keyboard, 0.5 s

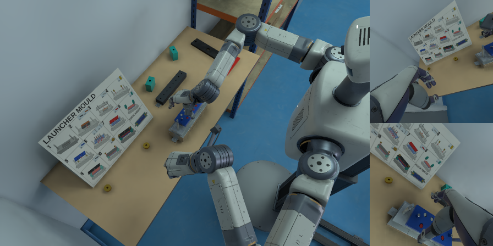R -16 925 614, 0 100 -1, -85 0 53, 96, tips 15 -11 123, 22 104 125, 5 99 126, -10 40 66, -21 39 59. L -15 802 298, 1 100 0, 96 -1 -29, 23, tips 14 -28 125, 24 -65 125, 6 -66 126, -10 -40 66, -22 -39 60. Base. Camera 1045, 0 86 51, 100 0 0

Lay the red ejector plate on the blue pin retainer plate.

R> d3 r12 w3 x22 thumb -1 18 1 index 0 -14 1 middle 0 -7 0
